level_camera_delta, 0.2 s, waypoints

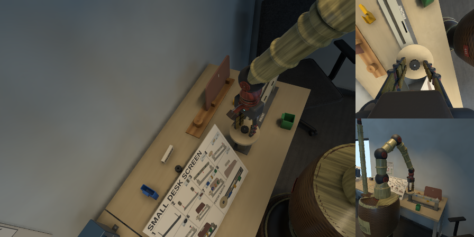R 139 767 476, 0 100 0, 61 0 -79, 52. Base. Camera 929, -14 80 58, 98 18 0

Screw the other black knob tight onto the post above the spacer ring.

R496440500499500499500 B500499500
